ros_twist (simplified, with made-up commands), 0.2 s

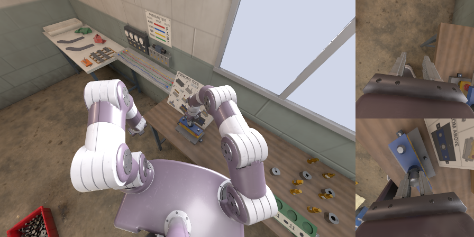R 478 21 152, 0 0 -100, 68 -73 1, 24. L 321 343 194, 23 35 -91, 83 -55 0, 44. Base. Camera 11 16 904, 53 12 -84, 21 -98 0

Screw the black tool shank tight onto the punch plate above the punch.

right_twist: {linear: {x: 0.000, y: 0.000, z: 0.000}, angular: {x: 0.02, y: 0.01, z: -0.09}}
right_gripper: {position: 0.000}
left_twist: {linear: {x: 0.000, y: 0.000, z: 0.000}, angular: {x: 0.00, y: 0.00, z: 0.00}}
left_gripper: {position: 0.044}
cmd_vel: {linear: {x: 0.000, y: 0.000}, angular: {z: 0.00}}
